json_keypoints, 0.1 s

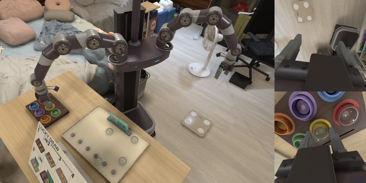R 9 -685 61, 0 0 -100, -100 9 0, 47. L 397 502 193, 0 0 -100, 0 -100 0, 94. Base. Camera 933 -576 1023, -58 37 -73, 48 87 7
{"right": {"points": [8.6, -685.0, 181.3, 42.4, -687.9, 61.4, -24.7, -682.0, 61.3]}, "left": {"points": [397.7, 502.1, 313.4, 397.5, 445.1, 193.4, 397.5, 559.1, 193.4]}, "base": [0.0, 0.0, 0.000]}

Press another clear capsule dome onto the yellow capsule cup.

{"right": {"points": [8.0, -685.0, 171.5, 36.8, -687.6, 51.6, -20.4, -682.6, 51.5]}}
